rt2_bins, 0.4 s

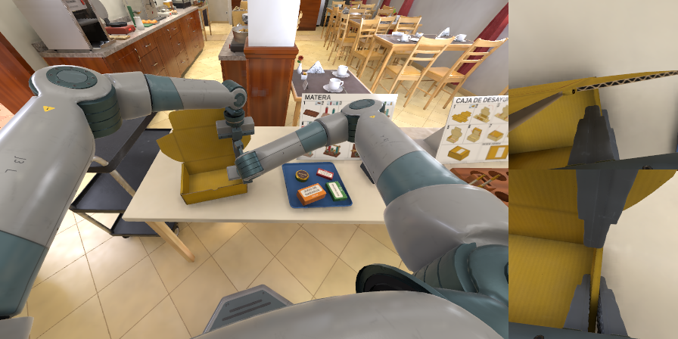R 611 -102 32, 58 -1 -82, -3 -100 -1, 10. L 649 -95 110, 1 1 -100, -3 -100 -1, 0. Base. Head -15 48. Camera 132 -23 606, 64 -18 -75, -27 -96 0

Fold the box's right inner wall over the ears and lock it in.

0 128 128 128 128 128 128 237 127 128 106 128 128 128 255 128 128 128 128 128
